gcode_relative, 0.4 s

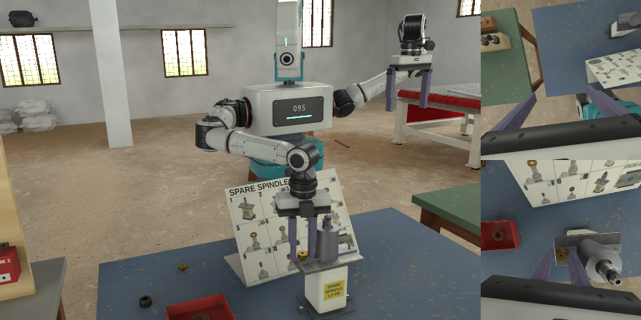R 585 -222 174, 0 0 -100, 24 97 0, 34. L 341 300 478, 0 0 -100, 0 -100 0, 128. Base. Camera 1348 -641 689, -91 31 -29, 33 94 -4

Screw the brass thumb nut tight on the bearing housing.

T1 G91 G1 X-0.5 Y0.1 Z0.0 A0.1 B0.0 C8.2 S0.2
